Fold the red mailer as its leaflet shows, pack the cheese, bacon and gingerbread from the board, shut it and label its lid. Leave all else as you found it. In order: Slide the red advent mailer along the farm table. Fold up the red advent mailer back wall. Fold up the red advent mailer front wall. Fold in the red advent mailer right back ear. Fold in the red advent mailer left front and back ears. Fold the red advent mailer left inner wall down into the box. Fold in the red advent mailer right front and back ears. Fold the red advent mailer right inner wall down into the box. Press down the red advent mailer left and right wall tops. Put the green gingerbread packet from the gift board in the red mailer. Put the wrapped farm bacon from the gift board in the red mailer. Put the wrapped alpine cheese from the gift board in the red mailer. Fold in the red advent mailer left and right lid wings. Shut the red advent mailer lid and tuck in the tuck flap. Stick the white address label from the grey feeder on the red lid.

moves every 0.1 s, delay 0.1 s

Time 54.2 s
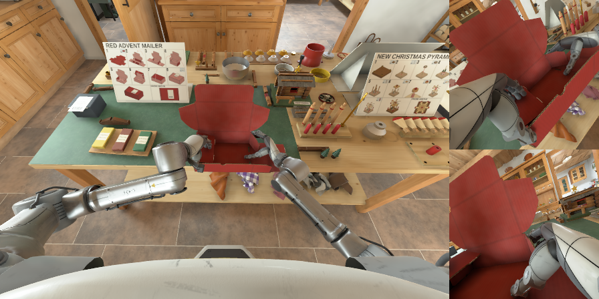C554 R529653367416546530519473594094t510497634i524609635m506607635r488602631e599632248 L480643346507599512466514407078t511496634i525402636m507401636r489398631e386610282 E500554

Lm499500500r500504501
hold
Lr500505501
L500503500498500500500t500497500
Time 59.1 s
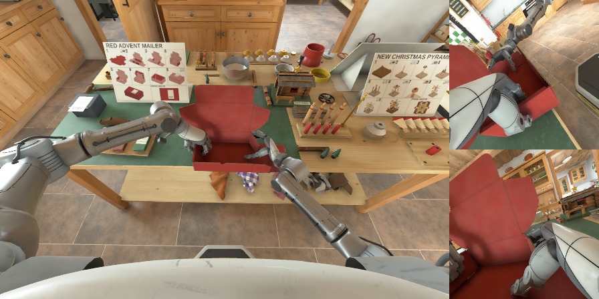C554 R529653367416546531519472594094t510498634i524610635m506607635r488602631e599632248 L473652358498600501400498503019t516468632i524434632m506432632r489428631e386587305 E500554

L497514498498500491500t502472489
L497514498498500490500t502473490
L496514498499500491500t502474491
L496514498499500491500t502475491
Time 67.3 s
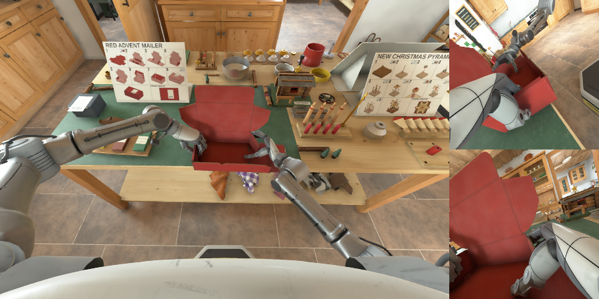C554 R529653367416545531519472594093t510499634i524609635m506607635r488602631e599632247 L470654359505600500400505505003t518457632i524437634m507437633r489436631e383583304 E500554

Lt501473487i498515494
Lt501473487m499506498
Lt501473487
Lt500477490i498513495m500505498
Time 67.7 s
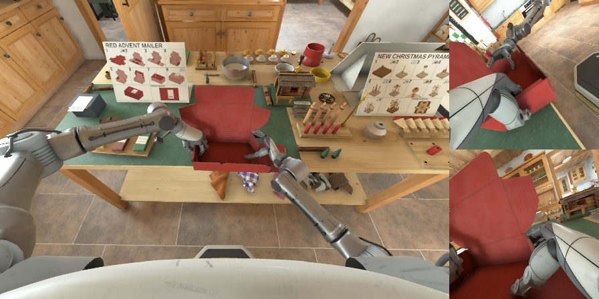C554 R529653367416545531519472594093t510499634i524609635m506607635r488602631e599632247 L470654359497600501400497505004t517457632i524438634m506437633r489436630e384582306 E500554

L501504500499500499500t500490496i499505498m500502499r500501500
L501504502499500497500t500501500i501500500m501500500r500499500
L500504503499500495500i500499500m500499500
L500502503500500494500i500499500m500499500
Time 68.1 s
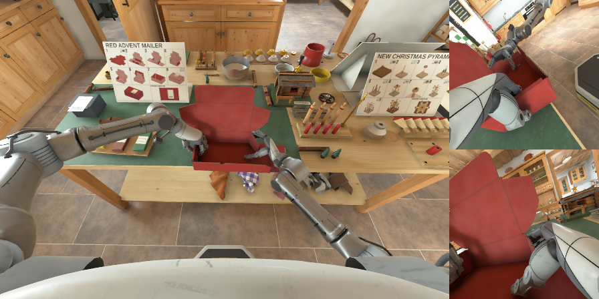C554 R529653367416545531519472594093t510499634i524609635m506607635r488602631e599632247 L470654359500600500400500506006t517459632i525437634m507437633r489436631e384582306 E500554

L500485503500500495500t500500499i500499500m500499500r500498500
L500466502500500496500t500501500i500498500m500497500r500497500
L504457502500500497500t499507500i500493500m500493500r500493500
L509460500499499498500t499507501i500496501m500496501r500497500
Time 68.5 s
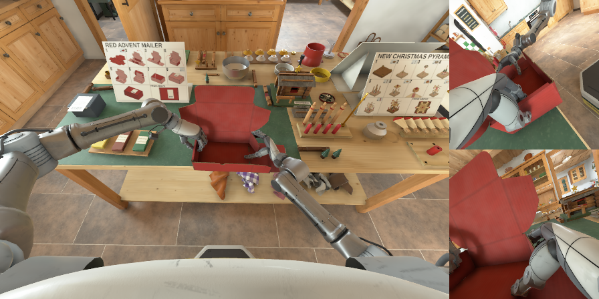C554 R529653366416546530519472594093t510498634i524609635m506607635r488602631e599632247 L471646360507600500400507505011t517461632i524435634m507434633r489433631e382581305 E500554

L521470498499498500500t498510501i500494501m500494501r500495501
L534481495499496503500t498511501i500493500m500493501r500493501e514491517
L540493494500496505500t498511501i500489500m500489501r500490501e521498519
L537502494500496505500t499508501m500491501r500491500
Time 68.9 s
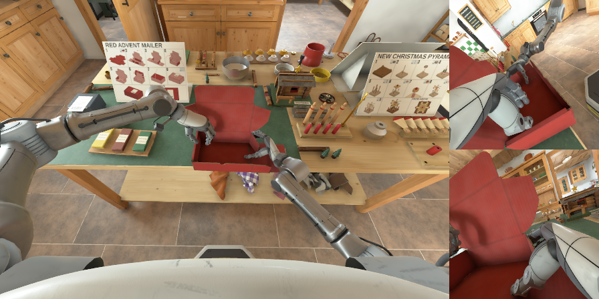C554 R529653366416546531519472594093t510498634i524609635m506607635r488602631e599632247 L481634359505600499400505502032t515474633i524426635m507425634r489426631e383576309 E500554

L524518496m500495501
L511534498500499501500m500499500
L502544499
L500546499501500500500
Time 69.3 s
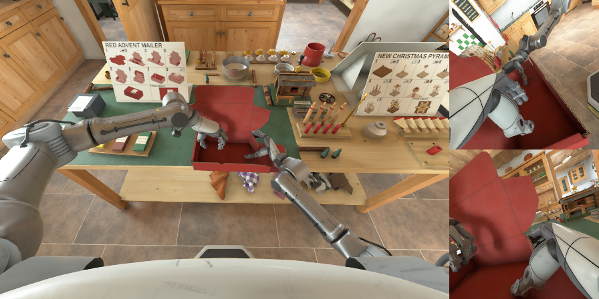C554 R528653366416545531519472594093t510498634i524609635m506607635r488602631e598632247 L489642357501600499400501499044t514479634i524419635m507419635r489419631e391580312 E500554

L500537499
L500525499
L500517500
L499516500
